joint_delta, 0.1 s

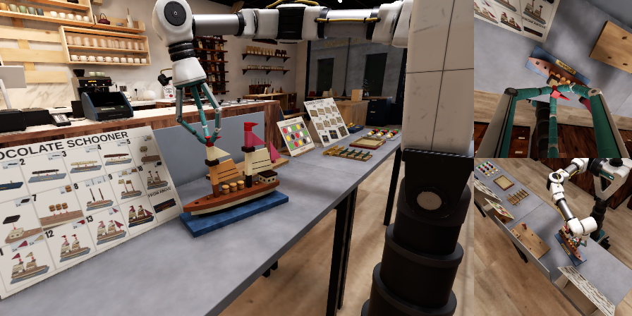R joints 101 -3 -98 68 -77 97 -9, 475 139 246, -9 -18 -98, -19 -96 20, 12, tips 0 -8 197, 13 9 199, -12 7 199. Torso joints 383. Base. Camera -13 535 386, 66 -69 -30, -73 -68 -3

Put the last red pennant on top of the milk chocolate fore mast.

R498535509545495478511488t500502499i485495495m516496495 B500500500
